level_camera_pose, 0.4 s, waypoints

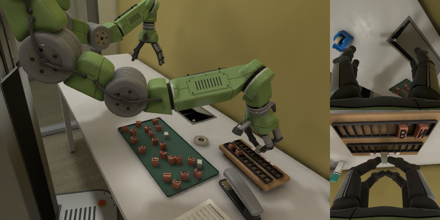R 332 412 576, 42 89 20, -44 0 90, 10, tips 18 -14 146, 18 12 146, -18 7 144, -18 -7 144. L -67 342 1150, 0 100 0, 95 0 -31, 126, tips 18 74 147, 18 -74 147, -18 -74 147, -18 74 147. Base. Camera 504, 3 48 88, 100 -6 0
R583603394542589520456500590010t500500500i500500500m500500500r500500500 L483585537500600500595500469126t500500500i500500500m500500500r500500500 B500500500

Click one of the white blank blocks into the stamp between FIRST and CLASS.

R582605394542589520455500590000t500512495i500483493m500490495r500510495 L483586537
